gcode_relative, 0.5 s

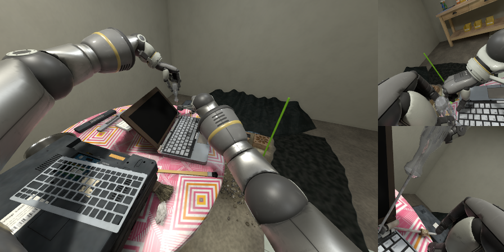R 916 237 67, 33 28 -90, 85 34 41, 7, tips 13 25 105, 13 53 106, 6 37 62, -8 34 55, -18 33 50. L 868 302 184, -15 -27 -95, -68 73 -10, 7, tips 14 -25 104, 13 -51 105, 5 -38 52, -9 -36 47, -18 -35 43. Camera 411 35 389, 72 32 -61, 40 -91 0

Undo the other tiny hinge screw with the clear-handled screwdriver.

T1 G91 G1 X-0.1 Y0.3 Z0.0 A0.0 B0.0 C0.0 S7.0
T2 G91 G1 X-0.5 Y-1.2 Z0.9 A0.5 B-0.1 C-11.4 S0.0
T2 M100 (thumb) -1.3 0.6 -0.1
